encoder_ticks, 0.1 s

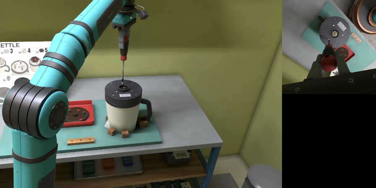R joints 56 8 65 0 107 -88, 424 -530 397, 0 0 -100, -53 85 0, 31. Base. Camera -412 10 811, 67 -51 -54, -57 -82 7
2681,2138,2791,2048,3260,1048,31,0,0,2048

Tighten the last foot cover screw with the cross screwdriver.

2681,2137,2796,2049,3257,662,22,0,0,2048
